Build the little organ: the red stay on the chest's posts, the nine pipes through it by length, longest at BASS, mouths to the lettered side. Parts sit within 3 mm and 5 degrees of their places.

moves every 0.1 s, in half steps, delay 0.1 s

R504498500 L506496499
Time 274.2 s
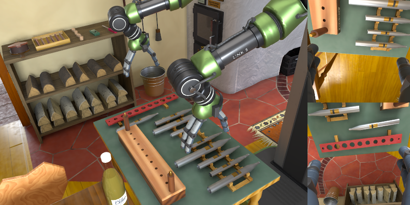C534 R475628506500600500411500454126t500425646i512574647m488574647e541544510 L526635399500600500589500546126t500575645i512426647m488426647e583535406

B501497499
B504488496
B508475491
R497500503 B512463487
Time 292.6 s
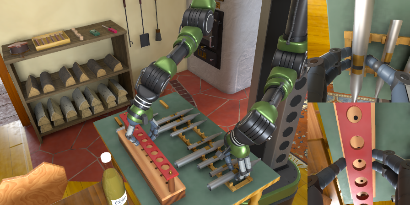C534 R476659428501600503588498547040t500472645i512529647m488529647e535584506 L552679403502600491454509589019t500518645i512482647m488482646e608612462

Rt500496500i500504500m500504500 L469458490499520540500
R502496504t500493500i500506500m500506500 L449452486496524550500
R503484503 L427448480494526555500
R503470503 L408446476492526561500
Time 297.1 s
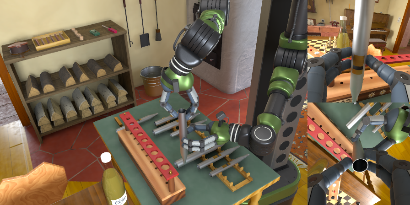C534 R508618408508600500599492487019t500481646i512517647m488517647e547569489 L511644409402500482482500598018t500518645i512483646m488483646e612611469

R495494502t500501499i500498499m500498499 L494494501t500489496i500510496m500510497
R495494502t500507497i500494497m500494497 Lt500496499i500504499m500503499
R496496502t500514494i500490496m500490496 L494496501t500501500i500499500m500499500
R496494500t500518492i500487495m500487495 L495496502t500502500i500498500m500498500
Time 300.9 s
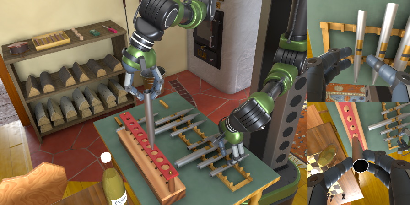C534 R484601411507600502596493527014t500484644i512515647m488515647e534564490 L548674415500600501453500588024t500521645i512480646m488480647e612612466

R503526501503504497500 L501528502
R503546501 L501542502
R503558501 L502548504
R502566504 L501544502497500499500
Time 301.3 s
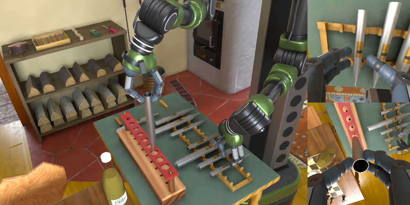C534 R484605410508600503596491525014t500484644i512515647m488515647e534564490 L549677415500600501453499588024t500521645i512480646m488480647e611612466

R502568504 L502538504
R502564504 L501526502
R502558504 L501518502t500496500i500503500m500505500
R502550504 Lt500495500i500504500
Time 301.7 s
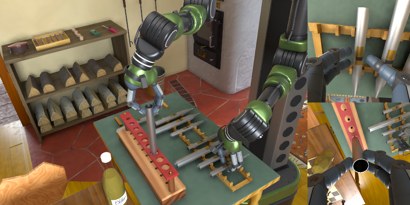C534 R484615410509600503596491525014t500484644i512515647m488515647e534565491 L549684415501600500453500588024t500521645i512480646m488480647e611612465

R502542504 Lt500495500i500504500m500506500
R502534504t500514495i500485494m500486494 Lt500495500i500504500m500506500
R502528504 Lt500495500i500504500m500506500
R502522504 Lt500500499i500504500m500500499
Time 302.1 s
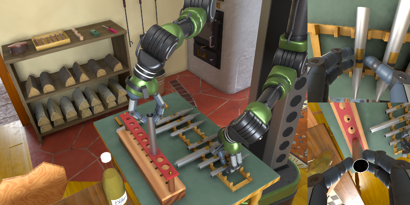C534 R484623410509600503596491525014t500484644i512515647m488515646e534566491 L548685415501600500453501588015t500517646i512484646m488485647e611612465

R502520504 Lt500494497i500504498m500506497
R501518502 L502486504t500487494i500508496m500511495
R501516502 L501472502501500502500t500482492i500511495m500515494
R501510502 L501458502501502506500
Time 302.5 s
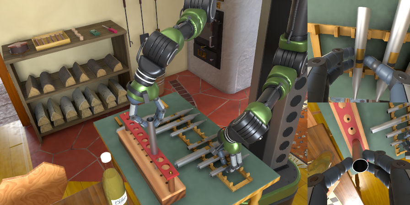C534 R484627410508600503596491525014t500483645i512515647m488514646e534566491 L548685415501600500453501588012t500516645i512486646m488486646e611612465

R502506504t500511496i500489496m500490496 L501452502497504512500t500484493i500512496
Rt500504499i500496499m500497499 L495446504495506522500
Rt500499500i500501500m500501500 L487440506492510535500
Rt500498500i500502500m500502500 L472432506488514547500
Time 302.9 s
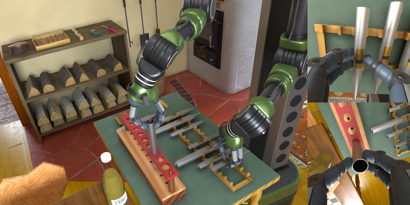C534 R484628410508600503596491525014t500483645i512515647m488514646e534565491 L548679415497600499454499589011t500515645i512486646m488486646e613611467

Rt500497500i500503500m500503500 L456426509487518559500
Rt500496500i500504500m500504500 L436424514486518566500
R502498504t500493500i500508500m500508500 L423424520486520570500
R502484504t500496500i500506500m500506500 L412428525484520571500
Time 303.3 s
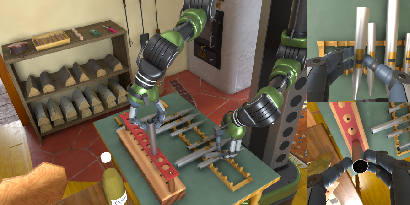C534 R484628410509600503596491525021t500479645i512518647m488518646e534566491 L542668416468594495463493593011t500515645i512486646m488486646e616611474

R502470504 L408432529484520571500
R502454504500502500500 L405436532485520573500
R502444505500506500500t500503500i500496499m500497500 L405440537485520573500
R507442516499516498500t500502500i500497499m500498500 L407442538485520573500
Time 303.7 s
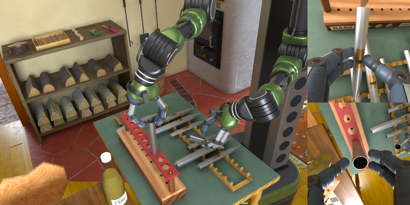C534 R484625410508600503596491525031t500475645i512524647m488524646e534566491 L527657420434575493477489597011t500515645i512486646m488486646e619610476

R515444533499528498500t500507498i500493498m500494498 L408446540485518573500
R526452561499538498500t500501500i500499500m500499500 L412446538483518574500
R536458585499546498500t500506498i500495499m500495499 L416448538485518573500
R541466595500546496500t500499501i500501501m500500501 L424450535485518568500
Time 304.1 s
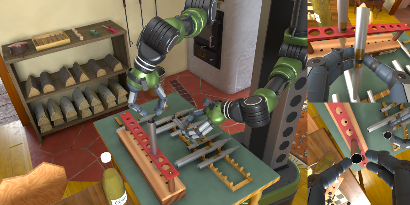C534 R486617414509600501599491513022t500480644i512519645m488519646e535570493 L511647426410544496491491599011t500515645i512486646m488486646e619610475

R541472594500544496500t500504499i500497499m500497499 L434454530486516561500
R533478577500536496500t500497502i500502501m500502501 L447462524488514551500
R527482558501528497500t500498501 L459470516490510540500
R517488538m500502501 L475480512495508527500
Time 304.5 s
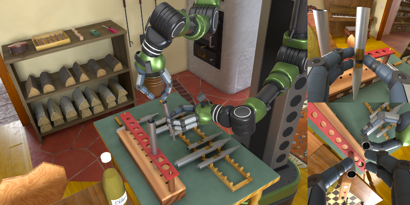C534 R492612428511599498599489490019t500482644i512518646m488518646e539581501 L500639431401511502502497600011t500515645i512486646m488486646e616611469

hold
hold
hold
hold
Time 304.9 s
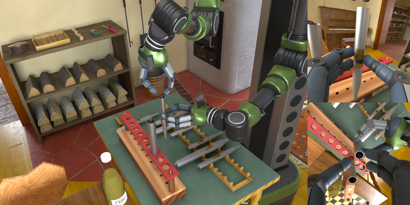C534 R494611432511599498598488483023t500479645i512520646m488520647e540583503 L497637432400500506506500600011t500515645i512486646m488486646e613612466

hold
R501510502500502500500 L501498502497500499500
R503524501
R503536501
R503540501 L501498502498500501500
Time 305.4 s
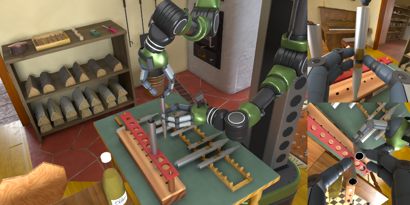C534 R494612432512599498598488482023t500479645i512520646m488520647e540583503 L497637432400500506506501600011t500515645i512486646m488486646e613612466

R501536502 Lt500485494i500513495
R501530502
R502522504
R502514504t500504500i500496500m500496500
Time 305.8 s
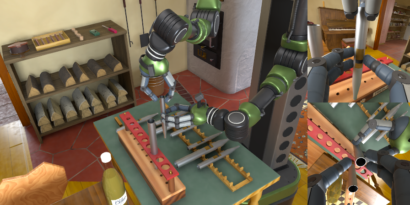C534 R494619432512599498598488482023t500479645i512520646m488520647e541585504 L497637432400500506506501600011t500515645i512486646m488486646e613612466

R499506503i500495500m500495500 L501498502
Rt500504500m500495500 L498496501
R496498502t500504500i500495500m500495500 L496496502
R495496502500502500500t500504500i500495500m500495500 L495496502
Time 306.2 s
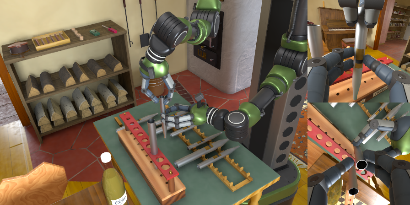C534 R494620432512599498598488482016t500483645i512516646m488516647e541585505 L497637432400500506506501600011t500515645i512486646m488486646e613612466

R495494502t500504500i500495500m500495500 L495496502
R495494504t500502500i500499500m500495500 L495494502t500489496i500510496m500510496
R495494504i500499499m500499499 L495494502t500496499i500503499m500504499
R495496504t500507497i500494498m500495498 Lt500501500i500499500m500499500
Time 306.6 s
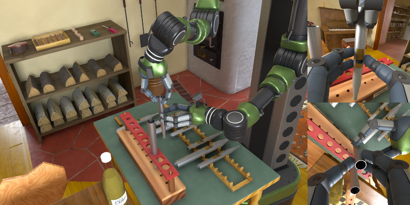C534 R493620432512599498598488481010t500485646i512513647m488511647e540585505 L495636432400500506506501600012t500515645i512486646m488486646e613612465

R495496502t500513494i500489496m500491496 L495494502t500502500i500498500m500498500
R495496502i500490496 Lt500503500i500497500m500497500
R495494502m500491496 L495496502t500504500i500496500m500496500
R495494504 L497496503t500505500i500495500m500495500
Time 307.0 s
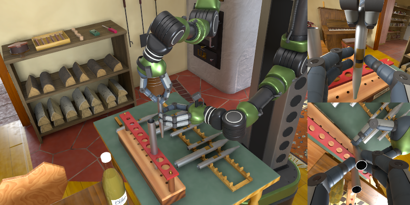C534 R492619432512599498598488481007t500487645i512512646m488511646e540584504 L494636432400500506506501600017t500518645i512483646m488483647e612612465

R491492504t500510496 L510496502
R485490505500498500500 L525496502499500498500m500497500
R475484507500494500500 L538498500502498490500
R466478513497490499500 L542498501504496480500
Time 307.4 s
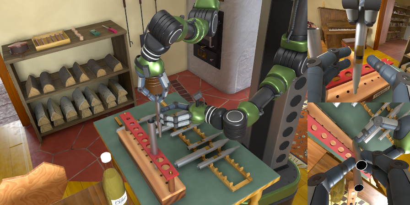C534 R490618432512599498598488482006t500487645i512512646m488510646e539584504 L496635432400500506506501600026t500522645i512479646m488479647e613612466

R458474524497484499500 L548500500509494467500
R451470538497480499500t500512495i500489496m500490496 L556502497512492455500
R446472555497474499500t500514494i500488495m500489495 L565508492515488442500
R442476570499470498500t500515493i500487494m500488495 L574514488518486434500
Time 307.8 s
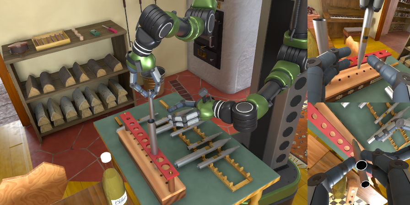C534 R483615435513599498599487490006t500488644i512511646m488510646e536583505 L503636431402518503503496600027t500523645i512479646m488478647e617611471

R439484578500466500500 L579522486520484427500
R437490579500466500500 L582530482521484425500
R439496568501464502500 L585540483520484423500
R441500553501466502500 L586548481520484423500
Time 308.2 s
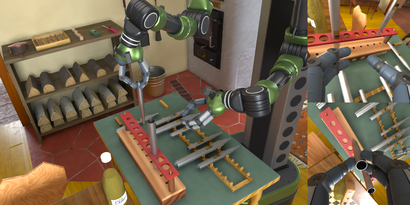C534 R474612447513599500599487507006t500488644i512511646m488510646e532587512 L516641429415553500491486599027t500523645i512479646m488478647e621610476

R446500531501470502500 L587556482518482424500
R455500516499474503500 L587564482518480424500
R464500503499482503500 L584572486518480424500
R474500496499488503500 L580578488518480424500
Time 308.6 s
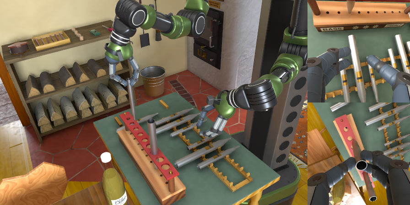C534 R465613452512599503596488523006t500488644i512511646m488510646e528587515 L529651425443582500476483596027t500523645i512479646m488478647e620610476

R483498497 L567582493520480427500
R493498499 L554582497518480433500
L536574501515482442500
L521562502510486454500
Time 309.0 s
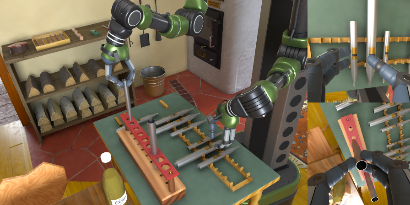C534 R463613451511599503596488527006t500488644i512511646m488510646e527586515 L540664424478597505460486591027t500523645i512479646m488478647e617611472

R501498502500500500500 L511552504507490468500
L504542505
L502528505
hold
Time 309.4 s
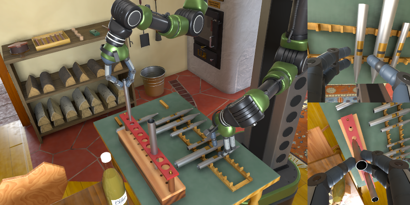C534 R462613451511599503596488527006t500488644i512511646m488510646e526586515 L543672425495599509453490588027t500523645i512479646m488478647e613611467

L501504502499500498500
hold
hold
hold
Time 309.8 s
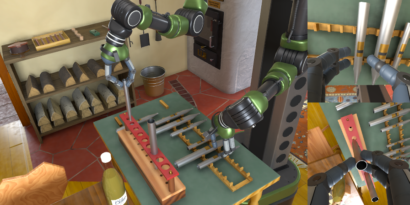C534 R463613451511599503596488527006t500488644i512511646m488510646e526586515 L543674425496600509453490588027t500523645i512479646m488478647e613612467

R503510503502502499500 L499514503
R503524503504504498500 L498528505
R503544503 L498542505
R503560501 L499546507
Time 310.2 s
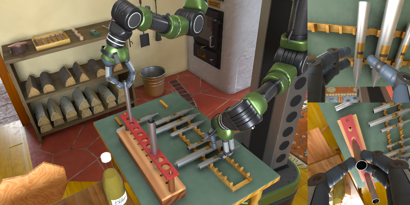C534 R463614451512599504596488526006t500488644i512511646m488510646e527586515 L542675425496600509453490588027t500523645i512479646m488478647e613612466

R501568502 L501544506
R502570504 L501538506
R502564504 L500528504
R502558504 L499518503t500497500i500504500m500505500
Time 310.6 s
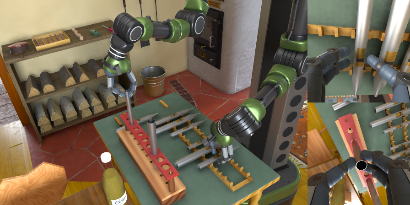C534 R463625451512599505596487525006t500488644i512511646m488510646e528587516 L542683426496600509453490588027t500523645i512479646m488478647e612612466

R501550502 Lt500496500
R501544502 Lt500496500i500504500m500505500
R501534502 Lt500496500i500504500m500506500
R501528502 Lt500496500i500504500m500506500
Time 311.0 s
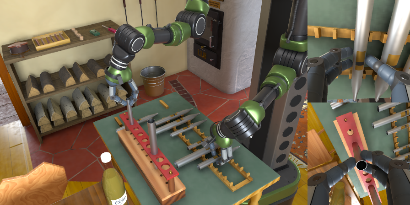C534 R463634451512599505596487525006t500488644i512511646m488510646e529589517 L542685426496600509453490588019t500519645i512483646m488483647e612612466

R502522504 Lt500501500i500504500m500501499
R502522504 L501496502t500497499i500502499m500503498
R502520504 L501488502t500490497i500506498m500508497
R501518502 L501476502t500483493i500509496m500512495
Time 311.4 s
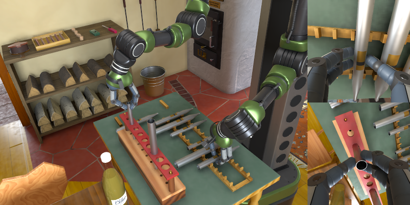C534 R463638451512599505596487525006t500488644i512511646m488510646e529589518 L542685426496600509453490588017t500519646i512485646m488485646e612612466

L501464502500502504500t500482492i500512495m500514495
Rt500511496i500490496m500491496 L501456502498504510500
Rt500504499i500496499m500497499 L501454502495506518500t500485494i500513495m500515495
Rt500499500i500501500m500501500 L496452502493508527500
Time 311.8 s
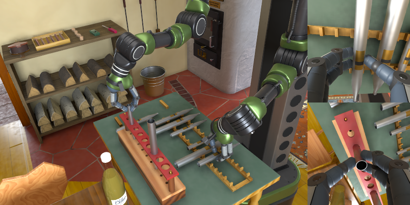C534 R463639451512599505596487525006t500488644i512511646m488510646e529590518 L542680426493599508454490588014t500516644i512484646m488485647e613612466

Rt500498500i500502500m500502500 L491446500491510537500
Rt500497500i500503500m500503500 L481440498488514547500
Rt500496500i500504500m500504500 L469438494486516555500
R502498504t500494500i500507500m500508500 L458438495484516560500
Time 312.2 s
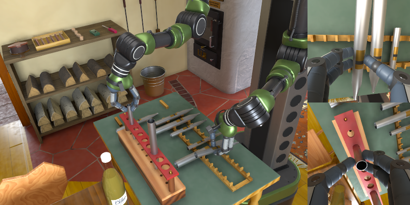C534 R463639451512599505596487525012t500485645i512514646m488513646e529590518 L540672425474596504462486591014t500516644i512485646m488485647e616611471

R501486502 L447440495483516565500
R501470502i500503500m500504500 L440442499483516565500
R503450501500502500500 L432446500484516567500
R508434498500506500500t500498500i500502500m500502500 L427450503483516565500
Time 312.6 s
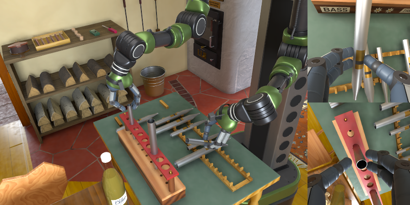C534 R463638451512599505596487525023t500480645i512520646m488519646e529589518 L532663424447585500474483595014t500516644i512485646m488485647e618610476

R526420486498516501500t500498501 L424452506484514567500
R548414469499524503500 L423454509484514567500
R576422450499530503500 L422454512484514567500
R595432434499530503500 L422454512482514567500
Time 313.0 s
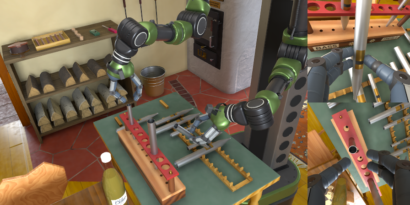C534 R467626448512599503598488517027t500478646i512521646m488521646e530588516 L518655425418558500489485598014t500516644i512485646m488485647e618610475

R610446428499530503500 L424454513482514566500
R611454425499528503500 L427456514483512565500
R603460431499526503500 L435458512484510560500
R588464442499524503500 L444462512487510554500
